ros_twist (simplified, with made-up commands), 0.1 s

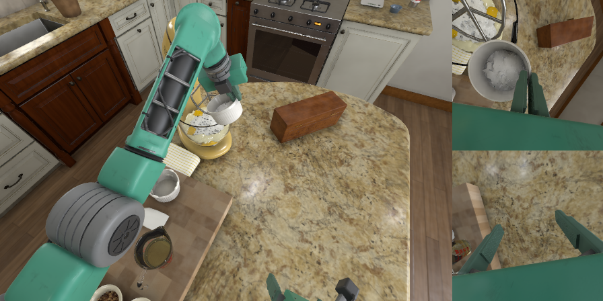R 344 -95 1086, 38 16 -91, 3 -99 -16, 104. L 708 216 1225, 36 -23 -90, 34 -87 36, 6. Base. Camera 265 33 1641, 52 26 -82, 45 -89 0

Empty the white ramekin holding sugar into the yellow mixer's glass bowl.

right_twist: {linear: {x: 0.000, y: 0.000, z: 0.000}, angular: {x: 0.00, y: 0.00, z: 0.00}}
right_gripper: {position: 0.104}
left_twist: {linear: {x: 0.000, y: 0.000, z: 0.000}, angular: {x: 0.00, y: 0.00, z: 0.00}}
left_gripper: {position: 0.000}
cmd_vel: {linear: {x: 0.000, y: 0.000}, angular: {z: 0.00}}
